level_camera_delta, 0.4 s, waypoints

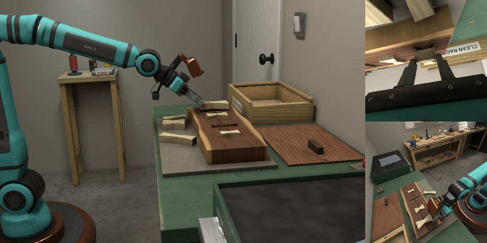R 47 319 1283, 76 64 6, -9 1 100, 43. Camera 411, -1 29 96, 100 4 0

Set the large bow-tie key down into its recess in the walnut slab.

R499504501500500500490
